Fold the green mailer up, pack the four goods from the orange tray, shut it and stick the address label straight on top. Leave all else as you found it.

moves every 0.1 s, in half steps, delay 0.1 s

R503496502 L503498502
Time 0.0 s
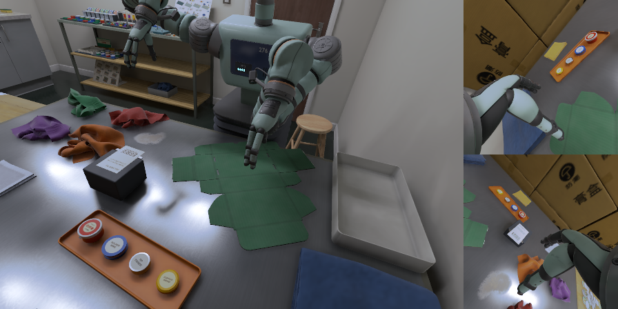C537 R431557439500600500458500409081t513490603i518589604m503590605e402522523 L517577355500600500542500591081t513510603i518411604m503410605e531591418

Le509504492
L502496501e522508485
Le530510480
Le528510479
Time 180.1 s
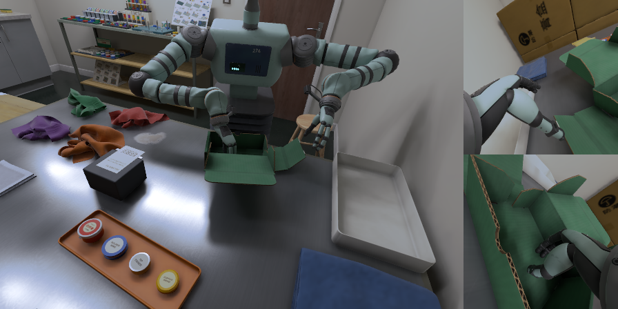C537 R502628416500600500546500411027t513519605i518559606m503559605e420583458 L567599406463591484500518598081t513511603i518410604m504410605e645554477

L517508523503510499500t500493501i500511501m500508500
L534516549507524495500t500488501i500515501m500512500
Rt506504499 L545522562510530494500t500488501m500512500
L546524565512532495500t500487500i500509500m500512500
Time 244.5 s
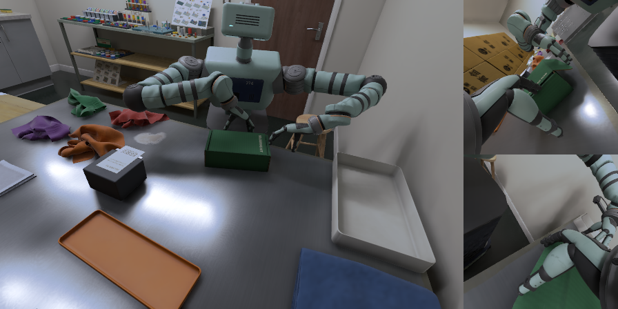C537 R511622449490599500599510498081t512489603i518588605m505592605e421590439 L550616420468595500595532498081t513507604i518414605m503414605e638574468

R498502499
Rm497499501
Rm497498501
R497490501
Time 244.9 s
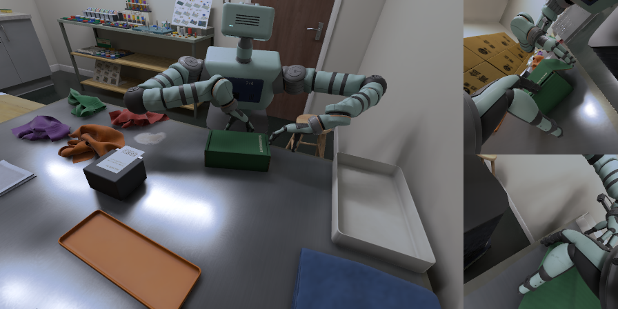C537 R511623449490599500599510498081t512489603i518588605m504593605e421590439 L550616420468595500595532498081t513507604i518414605m503414605e638574468

R499472506m497497500
R500456504500504500500m497497500
R498450495m497497500
R497454480 Lm500512502
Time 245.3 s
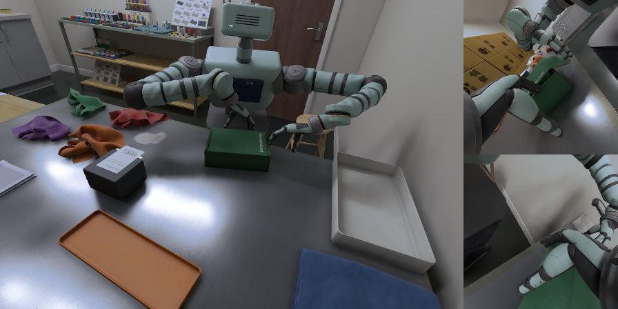C537 R511617450490599500599510497081t512489603i518588605m504591605e422585438 L550616420468595500595532498081t513507604i518414605m503413605e638574468

R496462466m497498500
R495470456m497498500
R494478449
R495486447m496500500
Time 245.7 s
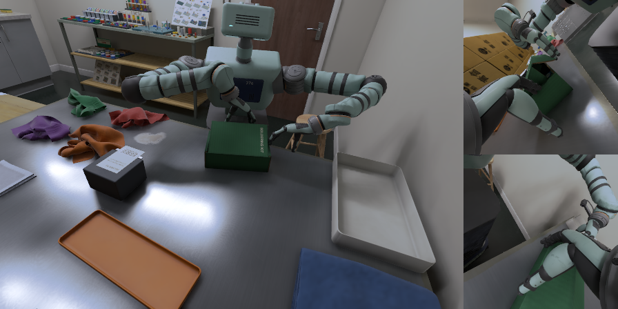C537 R511610442490599500599510497081t512489603i518588605m504589605e421580439 L550616420468595500595532498081t513507604i518414605m503413605e638574468

R494490449
R496494459 Lm501513502
R498496478
Rm498499500 Lm501513501
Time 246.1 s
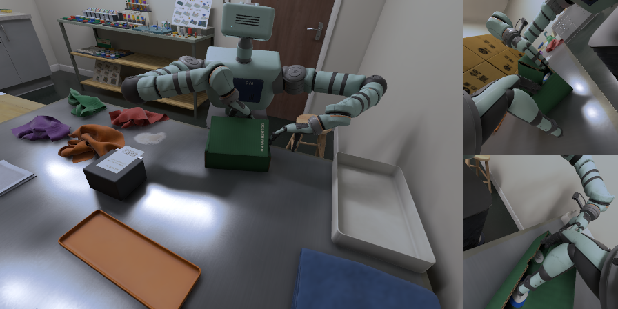C537 R510609434490599501599510497081t512489603i518588605m502590605e421580438 L550616420468595500595532498081t513507604i518414605m503413605e638574468

hold
hold
hold
R497492510m499500500
R499480530 Lm502513502
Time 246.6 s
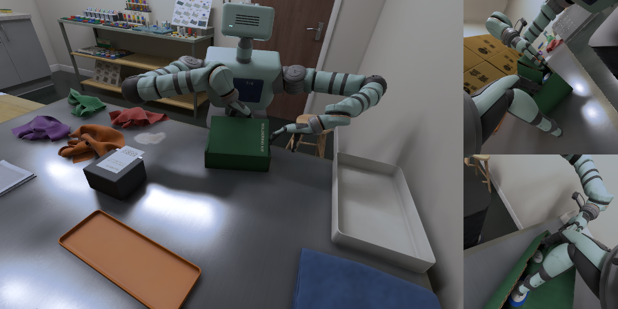C537 R510608435490599500599510497081t512489603i518588605m502590605e421580438 L550616420468595500595532498081t513507604i518414605m503414605e638574468

R502470545
R501466551e504474500
R501464551m500499500e504472500
R502462549e506466501
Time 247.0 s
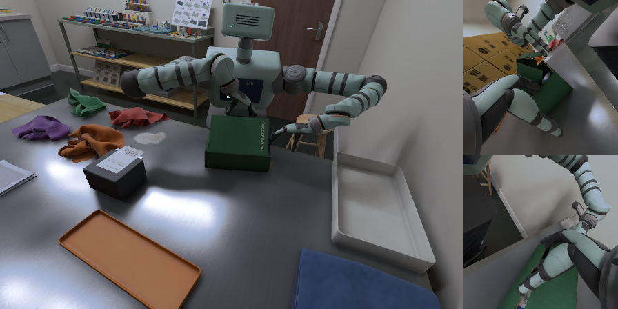C537 R511601445490599500599510496081t512489603i518588605m502590605e422573439 L550616420468595500595532498081t513507604i518414605m504413605e638574468

R500458546m501500500e507462504
R501454539e506460506 Lm501514502
R501460531e507470504
Rm501500500
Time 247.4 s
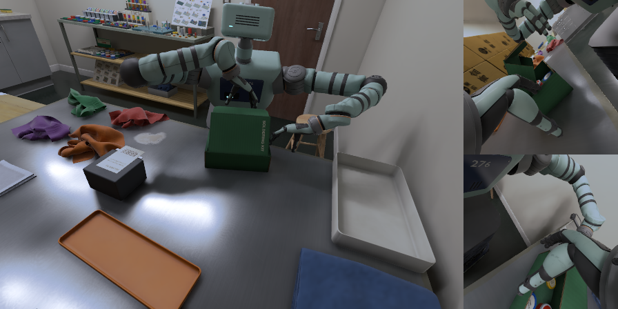C537 R511592453490599500599510496081t512489603i518588605m503589605e423564440 L550616420468595500595532498081t513507604i518414605m503414605e638574468

R498494503
hold
hold
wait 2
R502500501 Lm501514502
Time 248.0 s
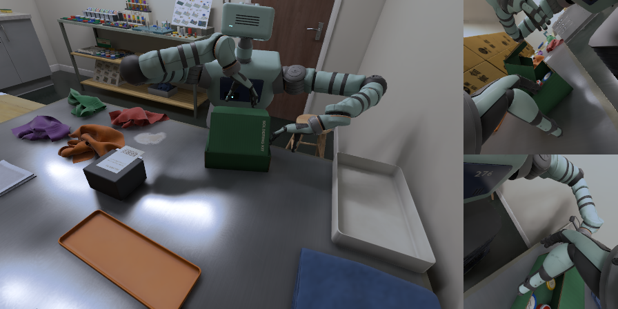C537 R511592454490599500599510496081t512489603i518588605m504589605e423564440 L550616420468595500595532498081t513507604i518414605m504413605e638574468

hold
R500498500
hold
hold
R498486478500486504500 Lm501515502
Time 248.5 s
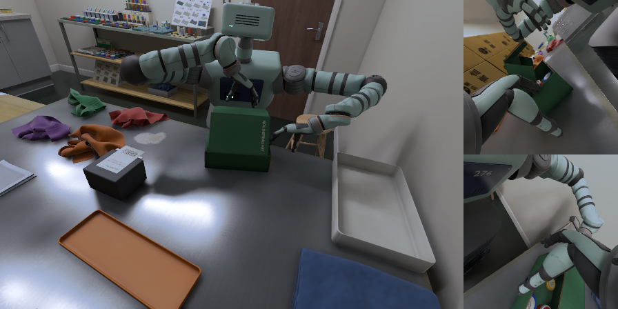C537 R511592454490599500599510496081t512489603i518588605m504589605e424564440 L550616420468595500595532498081t513507604i518414605m504413605e638574468

R498476455498470508500
R500472447498466508500
R500472447498466508500
R497472448498466508500
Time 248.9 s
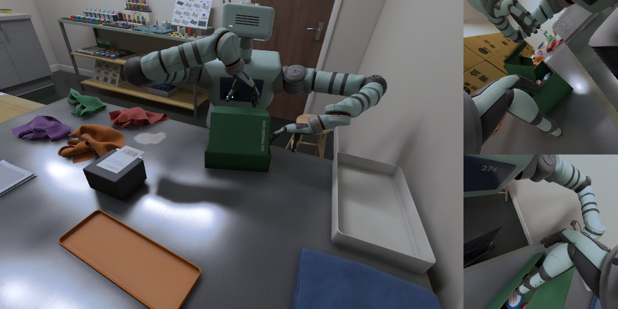C537 R511586443484599496597516520081t512489603i518588605m504589605e428564437 L550616420468595500595532498081t513507604i518414605m503413605e638574468

R496472450498466508500
R498474451496466507500
R499480453497468505500
R499504469498480503500 Lm501515501
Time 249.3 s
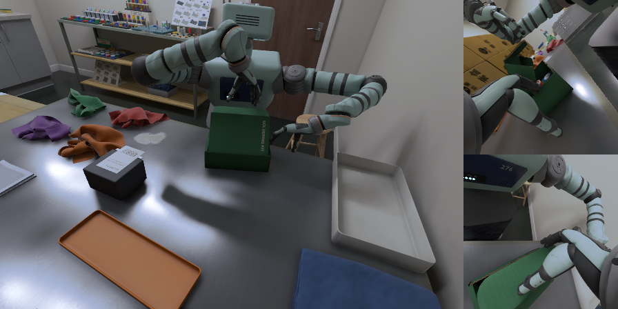C537 R511581431481598490587521544081t512489603i518588605m504589605e435562435 L550616420468595500595532498081t513507604i518414605m503413605e638574468

R499528490
R498534503499498502500
R498532508
R499530511
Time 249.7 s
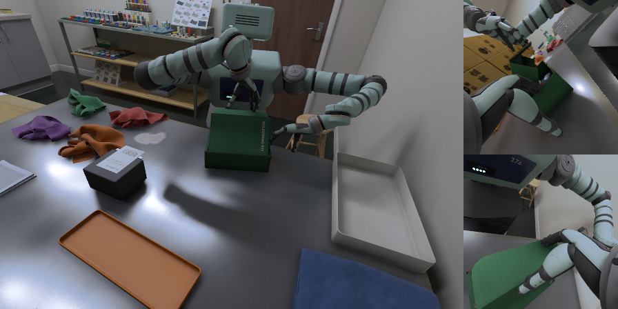C537 R511588430480597489585523548081t512489603i518588605m504590605e436567434 L550616420468595500595532498080t513507604i518414605m503414605e638574468

R500530509
R499532502
R499530497 Lm501514502
R498526487 Li499500500
